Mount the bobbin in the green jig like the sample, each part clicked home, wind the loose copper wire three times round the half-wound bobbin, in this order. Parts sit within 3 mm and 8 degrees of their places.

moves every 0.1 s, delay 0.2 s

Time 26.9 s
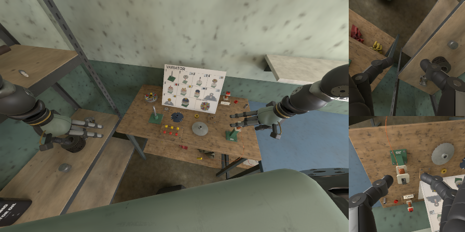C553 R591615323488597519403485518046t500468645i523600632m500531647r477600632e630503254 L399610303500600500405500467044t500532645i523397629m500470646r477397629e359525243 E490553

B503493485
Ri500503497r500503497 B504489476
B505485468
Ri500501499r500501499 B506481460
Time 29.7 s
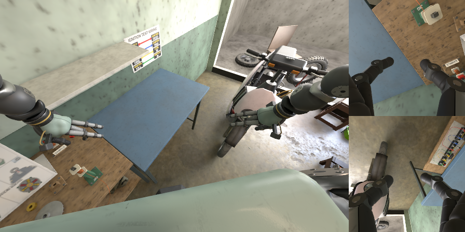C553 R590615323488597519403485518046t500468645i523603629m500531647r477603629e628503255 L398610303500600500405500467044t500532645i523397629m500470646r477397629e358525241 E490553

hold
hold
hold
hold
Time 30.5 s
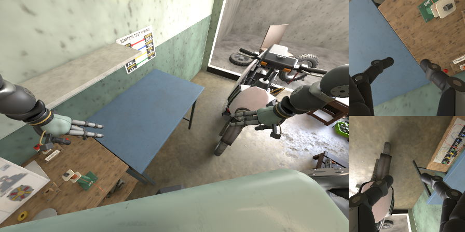C553 R591615323489597519403485518046t500468645i523603629m500531647r477603629e630503254 L399610303500600500405500467044t500532645i523397629m500470646r477397629e359525243 E490553

L499500498t500501500m500499500
L493505497501500500500t500503500m500497500
L485512495503499500500
L474521492505498500500
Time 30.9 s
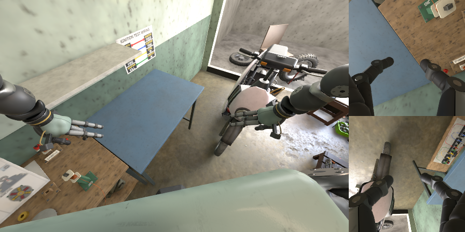C553 R591615323489597519403485518046t500468645i523603629m500531647r477603629e630503254 L398611303500600501405500467045t500532645i523397629m500470646r477397629e359525243 E490553

L465528490506498500500
L460533489507499501500
L458534490507499501500
L459532494507498501500
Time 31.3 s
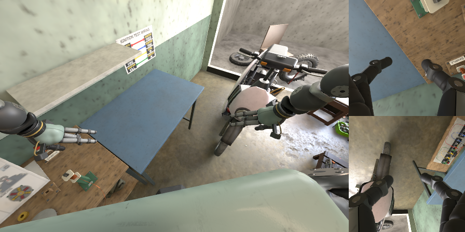C553 R591615323488597519403485518046t500468645i523603629m500531647r477603629e630503254 L386621300500600508406503465049t500534645i523397629m500468646r477397629e355537232 E490553

L457530499506498501500
L457527507505499502500
L458523513505499502500
L461520518504500501500
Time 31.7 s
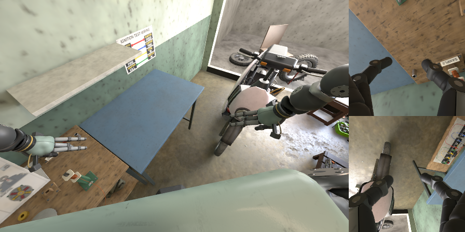C553 R591615323489597519403485518046t500468645i523603629m500531647r477603629e630503255 L368635299499599517407505464049t500535645i523397629m500467646r477397629e355552217 E490553

L463518522503500501500
Re500501501 L467516523e499493524
L470515523502500501500e499498527
L471517524e500500531
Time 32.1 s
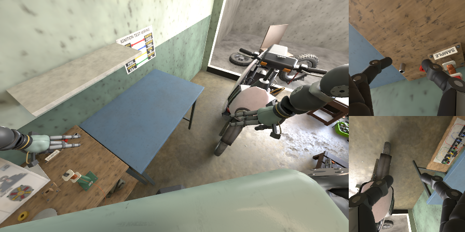C553 R591615323489597519403485518046t500468645i523603629m500531647r477603629e630503255 L350644307497598521407505464049t500535645i523397629m500467646r477397629e354551221 E490553

L475515524e500500532
L478512522
L480512520
L481512519
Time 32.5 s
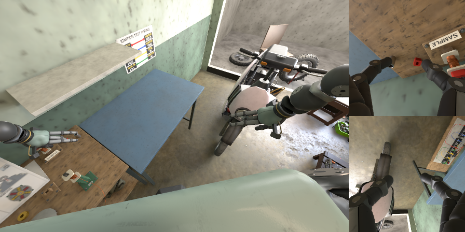C553 R591615323489597519403485518046t500468645i523603629m500531647r477603629e630503254 L338651317497597522407506464050t500535645i523397629m500467646r477397629e354550233 E490553

L482512519
L485510516
L489508512
L494503506
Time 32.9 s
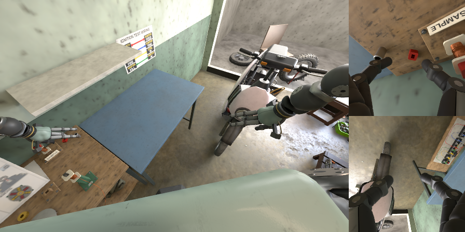C553 R591615323489597519403485518046t500468645i523603629m500531647r477603629e630503254 L330657326497597522407506464050t500535645i523397629m500467646r477397629e357551246 E490553

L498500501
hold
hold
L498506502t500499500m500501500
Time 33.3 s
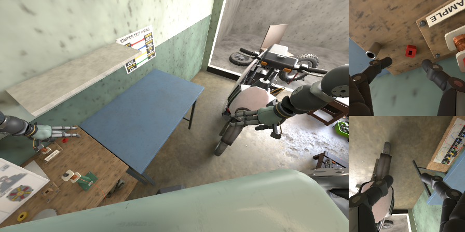C553 R591615323489597519403485518046t500468645i523603629m500531647r477603629e630503254 L327658328497597522407505464050t500535645i523397629m500467646r477397629e358552251 E490553

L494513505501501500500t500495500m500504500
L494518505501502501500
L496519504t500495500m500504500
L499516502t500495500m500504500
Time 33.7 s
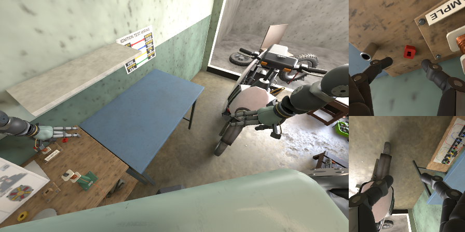C553 R591615323489597519403485518046t500468645i523603629m500531647r477603629e630503254 L325662330497597523407506465046t500533645i523397629m500469646r477397629e359554254 E490553

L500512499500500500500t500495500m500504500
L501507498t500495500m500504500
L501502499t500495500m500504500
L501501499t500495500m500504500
